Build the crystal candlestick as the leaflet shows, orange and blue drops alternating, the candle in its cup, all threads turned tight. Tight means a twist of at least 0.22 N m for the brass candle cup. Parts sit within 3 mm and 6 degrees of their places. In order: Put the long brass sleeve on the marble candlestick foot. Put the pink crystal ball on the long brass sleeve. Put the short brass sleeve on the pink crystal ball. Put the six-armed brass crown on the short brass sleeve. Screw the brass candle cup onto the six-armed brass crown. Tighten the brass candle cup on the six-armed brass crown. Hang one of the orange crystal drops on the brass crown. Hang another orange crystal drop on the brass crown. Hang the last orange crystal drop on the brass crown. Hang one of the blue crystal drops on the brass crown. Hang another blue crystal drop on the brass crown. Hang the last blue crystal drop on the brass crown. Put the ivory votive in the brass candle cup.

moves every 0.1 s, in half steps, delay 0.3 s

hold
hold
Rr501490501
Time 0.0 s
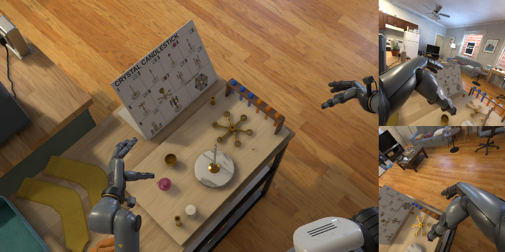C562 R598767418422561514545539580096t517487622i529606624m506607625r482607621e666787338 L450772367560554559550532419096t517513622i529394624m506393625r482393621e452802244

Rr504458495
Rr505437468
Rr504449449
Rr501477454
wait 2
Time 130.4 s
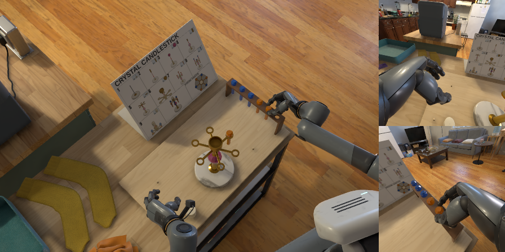C562 R562825442434575503521514597010t517527623i525563624m506544574r487540566e642770345 L468804348517575564597500475050t517487624i527421625m506420625r487460567e436726250

R500482500m500500497r500501498
R502464501
R501440498e524476509
R501424498e529470513
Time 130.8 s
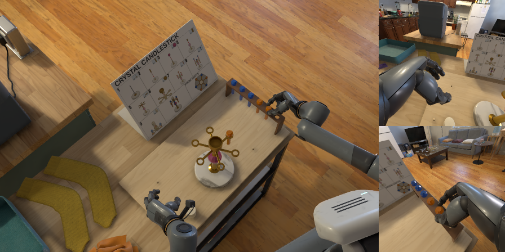C562 R562825442434575503521514597010t516527623i525562624m506544570r487540562e642770345 L468804348517575564597500475050t517487624i527421625m506420625r487460567e436726250

R500416500e527468514
R499414497e523468513
R493416485500500500500e522470508
R486422469500502500500e521478501
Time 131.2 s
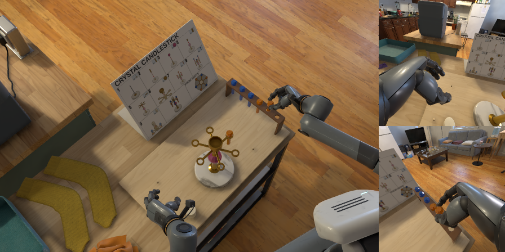C562 R562813442434575503521514597009t516527623i525562624m506544568r487541561e646765346 L468804348517575564597500475050t517487624i527421625m506420625r487460567e436726250

R475438446500502500500
R467452424500504500500
R461464411
R459466410500504500500
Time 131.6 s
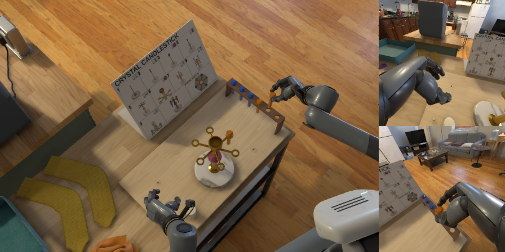C562 R560794437434575504522514597009t516527623i525562624m506544568r487541561e652759347 L468804348517575564597500475050t517487624i527421625m506420625r487460567e436726250

R459468410500504500500
R460468408500504500500e490518486
R460468408499504502500e486516493
R459466410499504502500
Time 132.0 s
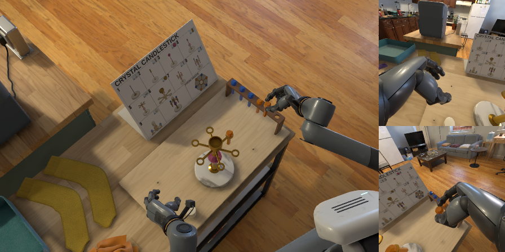C562 R552786419434575507525514596009t516527623i525562624m506544568r487541561e651764341 L468804348517575564597500475050t517487624i527421625m506420625r487460567e436726250

R459466410
R457468409498502499500
R455472415498504499500e434550488
R450476422500504500500e407570463
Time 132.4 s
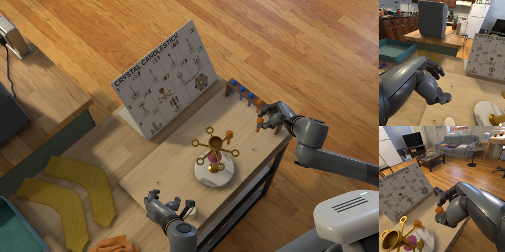C562 R543778400434574509529514595009t516527623i525562624m506544568r487541561e647768340 L468804348517575564597500475050t517487624i527421625m506420625r487460567e436726250

R435486429500504500500e397562472
R420496438500504500500
R419504455
R428510471498502499500
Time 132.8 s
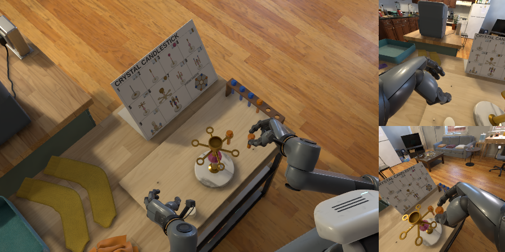C562 R535773384434575511531514594009t516527623i525562624m506544568r487541561e636777337 L468803348516575564597500475050t517487624i527421625m506420625r487460567e436726250

R447510482
R466506487500502500500e467502507
R484502492
R495500496
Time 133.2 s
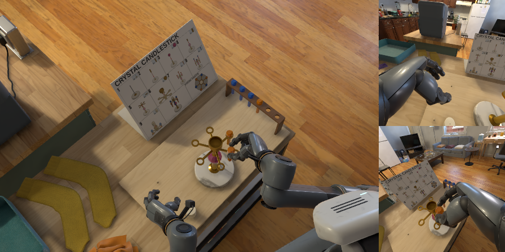C562 R518774374435575512534514593009t516527623i525562624m506544568r487541561e616783338 L468804348516575564597500475050t517487624i527421625m506420625r487460567e436726250

hold
hold
hold
R497514501
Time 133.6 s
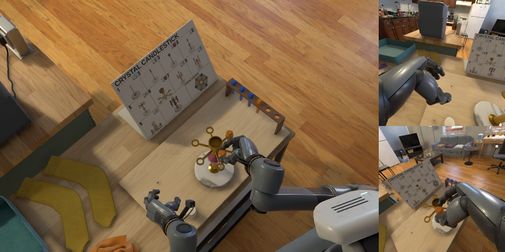C562 R513774372435575513535514593009t516527623i525562624m506544568r487541561e612784339 L468803348517575564597500475050t517487624i527421625m506420625r487460567e436726250

R496530500
R497550501
R500562500e532500488
R502570501e534498489
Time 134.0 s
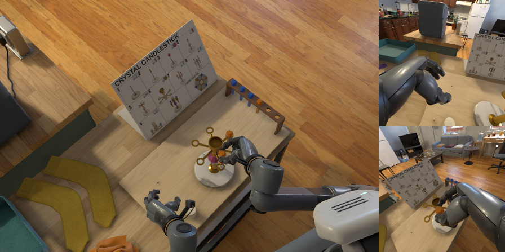C562 R513777373435575513535514593009t516527623i525562624m506544568r487541561e612784338 L468804348517575564597500475050t517487624i527421625m506420625r487460567e436726250

R501566503e530498488
R502554501e521500489
R500540500t502503500i500497500m500500499r500500499e515500493
R500530500t501501500i500499500e510500495
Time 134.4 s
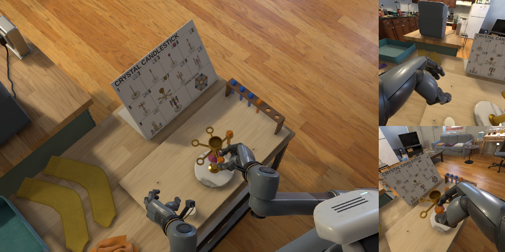C562 R513790373435575513535514593009t516527623i525562624m506544568r487541561e618784336 L468803348517575564597500475050t517487624i527421625m506420625r487460567e436726250

R500522500t500499500i500501500m500500501r500500501
Rt499499500m500500501r500500501
Rt499498500i500502500
Rt500497500i500503500
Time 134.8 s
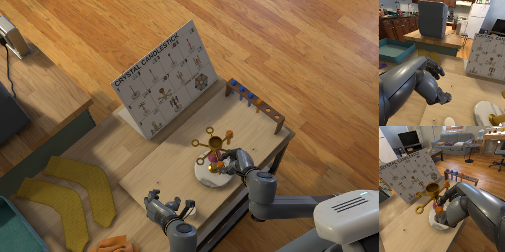C562 R513799373435575513535514593011t517526624i525563625m506544567r487541560e621784334 L468804348517575564597500475050t517487624i527421625m506420625r487460567e436726250

R500502500t500495500i500506500m500500501r500500501
Ri500506500m500500504r500499503
Rm500500505r500499504
R503496499m500500504r500500504
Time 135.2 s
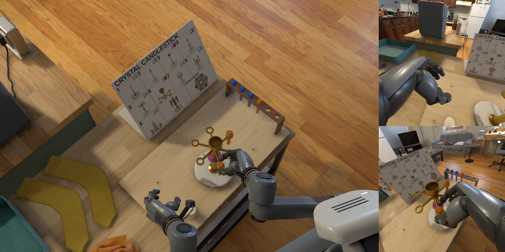C562 R513799373435575513535514593016t516523624i525567625m506544568r487541561e621784334 L468804348517575564597500475050t517487624i527421625m506420625r487460567e436726250

R511486498t500498500i500502500m500500503r500500503
R525474496i500502500
R542458501t501499500
R553452511500498500500e545486504
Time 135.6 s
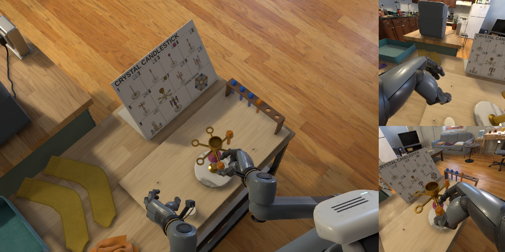C562 R514798373435575513535514593020t516521624i526571625m506544574r487540566e622784333 L468804348517575564597500475050t517487624i527421625m506420625r487460567e436726250

R556470540500496500500e555476512
R553494571499496502500e560470516
R550510589500496500500e558468517
R549516593500494500500e553466518
